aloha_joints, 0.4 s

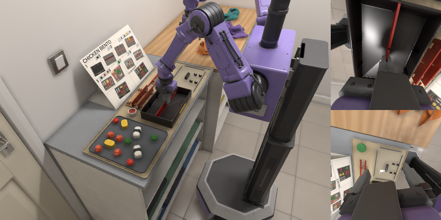R joints 159 39 25 109 110 84 -103, 465 -260 217, 0 0 -100, -93 -37 0, 94. L joints 147 -10 17 113 8 -38 120, 443 111 53, 0 0 -100, 100 -1 0, 3. Torso joints 739. Base. Camera 34 916 850, 34 -64 -69, -90 -43 -4
[2.563, -0.179, 0.297, 1.964, 0.140, -0.662, 2.097, 0.03, 2.770, 0.678, 0.433, 1.905, 1.913, 1.474, -1.801, 1.00, 0.739, 0.000, 0.000, 0.000]

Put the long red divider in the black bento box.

[2.525, -0.194, 0.289, 1.963, 0.130, -0.615, 2.083, 0.00, 2.771, 0.679, 0.433, 1.907, 1.913, 1.474, -1.800, 1.00, 0.739, 0.000, 0.000, 0.000]
